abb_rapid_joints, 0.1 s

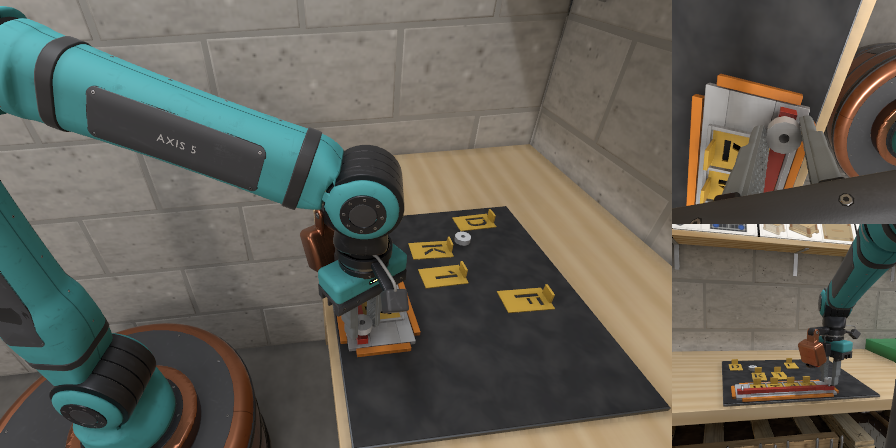R joints -8 -9 120 0 69 -129, 540 68 51, 0 0 -100, -67 -74 0, 29. Camera 605 -294 507, -21 77 -60, 97 24 -3
MoveAbsJ [-8.2,-8.7,120.2,-0.1,68.5,-129.5], vmax, fine, tool0;
g_MoveTo 28.9;

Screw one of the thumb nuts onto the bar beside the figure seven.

MoveAbsJ [-8.1,-8.6,120.3,0.1,68.4,-93.6], vmax, fine, tool0;
g_MoveTo 0.0;
